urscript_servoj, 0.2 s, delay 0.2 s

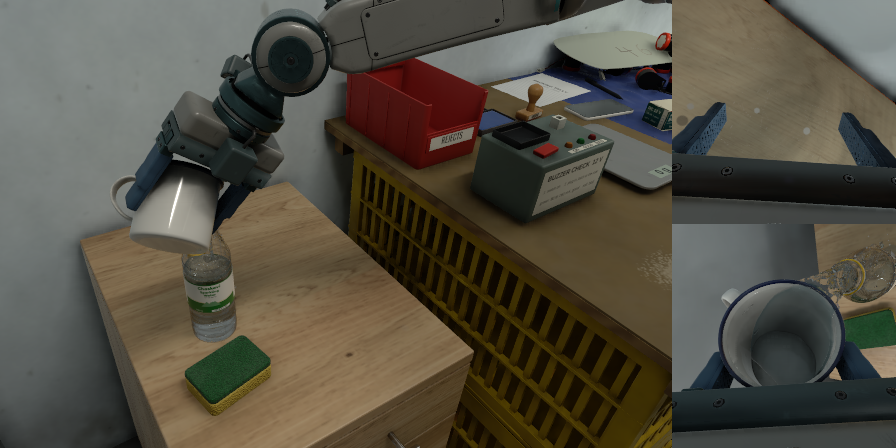R joints 6 51 55 60 -37 -114, 532 -778 252, 56 -22 -80, -81 7 -59, 81. L joints 31 0 91 0 -95 -151, 711 237 438, 45 0 -89, 44 -87 22, 110. Torso joints 892. Camera 658 -304 569, -47 -67 -58, -83 55 5
servoj([0.1034, 0.8829, 0.9524, 1.0480, -0.6424, -1.9863]) # right
rq_move(67) # right
servoj([0.5442, -0.0002, 1.5889, 0.0007, -1.6661, -2.6280]) # left
rq_move(0) # left
set_torso([0.892])

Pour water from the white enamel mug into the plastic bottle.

servoj([0.0927, 0.8941, 0.9489, 1.1451, -0.6289, -2.0289]) # right
rq_move(90) # right
servoj([0.5437, 0.0006, 1.5893, 0.0018, -1.6660, -2.6278]) # left
